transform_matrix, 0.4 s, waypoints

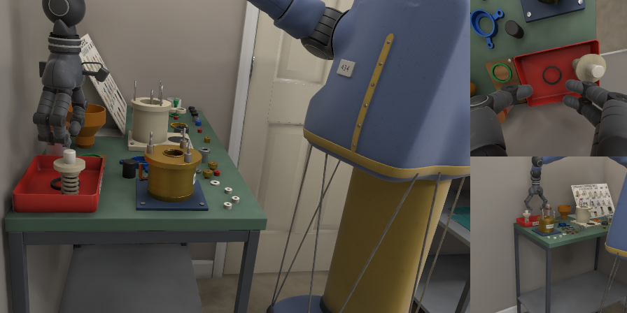R 863 -130 111, 0 0 -100, 54 84 0, 55, tips 0 -40 164, 15 38 165, -15 38 165. Camera 1015 743 400, -53 -78 -33, -85 52 13
matrix: -0.839 0.544 -0.003 0.863 0.544 0.839 0.004 -0.130 0.005 0.002 -1.000 0.111; gripper: 0.055; thumb: 0.000 -0.040 0.164; index: 0.015 0.038 0.165; middle: -0.015 0.038 0.165

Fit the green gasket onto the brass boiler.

matrix: -0.972 -0.236 -0.004 0.838 -0.236 0.972 0.002 -0.169 0.004 0.003 -1.000 0.149; thumb: 0.000 -0.039 0.164
